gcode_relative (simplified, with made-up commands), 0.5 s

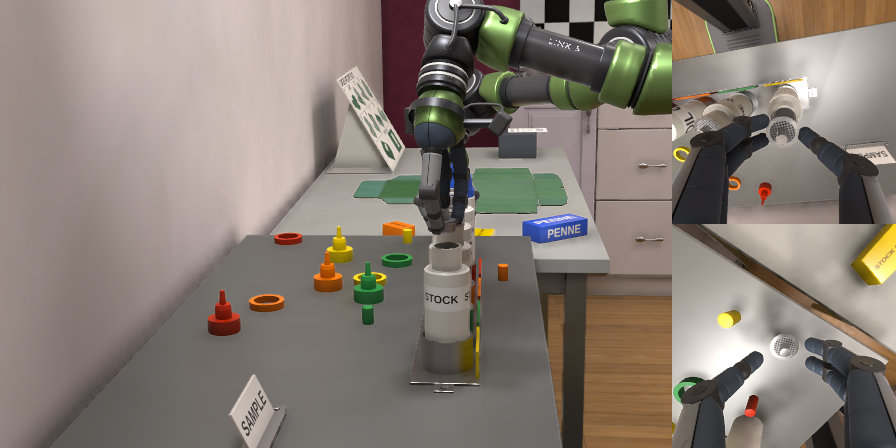R 345 -364 44, -2 -1 -100, -81 -58 2, 45, tips 0 -31 146, 12 31 147, -12 31 147. L 326 255 198, -2 -2 -100, 24 97 -3, 30, tips 0 24 145, 12 -24 147, -12 -23 146. Base. Camera 273 1463 483, 15 -96 -23, -99 -14 -3

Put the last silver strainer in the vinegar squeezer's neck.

T1 G91 G1 X0.6 Y0.3 Z-15.3 A-0.7 B0.3 C0.0 S29.0
T1 M100 (thumb) 0.0 7.7 -0.2
T1 M100 (index) 0.0 -8.7 -0.2
T1 M100 (middle) 0.0 -7.5 -0.2
T2 G91 G1 X0.1 Y0.6 Z-15.6 A0.0 B0.0 C0.0 S15.2
